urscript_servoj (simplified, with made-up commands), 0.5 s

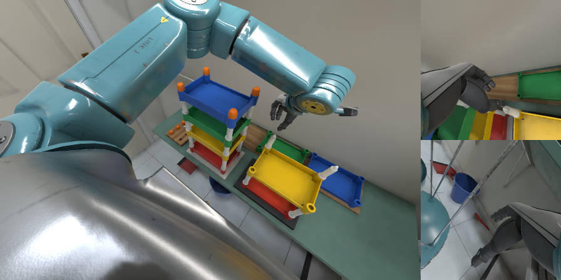R joints -16 30 -54 66 -90 -23 119, 129 -223 600, 4 -4 -100, 92 38 2, 96, tips 15 -12 123, 21 106 124, 4 106 125. L joints 109 12 -111 97 70 -90 123, 506 71 1110, 3 0 -100, -80 -61 -2, 33, tips 15 -23 124, 22 -71 125, 4 -70 125. Torso joints 410. Base. Head 38 53. Camera 95 45 1458, 47 37 -80, 62 -79 0
right: servoj([-0.2779, 0.5180, -0.9368, 1.1514, -1.5661, -0.4058, 2.0764])
right: rq_move(0)
right: set_thumb([0.015, -0.012, 0.123])
right: set_index([0.021, 0.106, 0.124])
right: set_middle([0.004, 0.106, 0.125])
left: servoj([1.9072, 0.2120, -1.9309, 1.6901, 1.2250, -1.5735, 2.1436])
left: rq_move(168)
left: set_thumb([0.015, -0.023, 0.124])
left: set_index([0.022, -0.071, 0.125])
left: set_middle([0.004, -0.070, 0.125])
set_torso([0.410])
set_base([0.000, 0.000, 0.0000])
set_head([0.6661, 0.9278])

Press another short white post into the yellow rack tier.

right: servoj([-0.2774, 0.5178, -0.9374, 1.1497, -1.5676, -0.4060, 2.0784])
left: servoj([1.9288, 0.4488, -1.8603, 1.4746, 1.2449, -1.2720, 1.4532])
left: rq_move(167)
left: set_index([0.021, -0.071, 0.125])
left: set_middle([0.004, -0.071, 0.125])
set_base([0.000, 0.000, -0.0002])
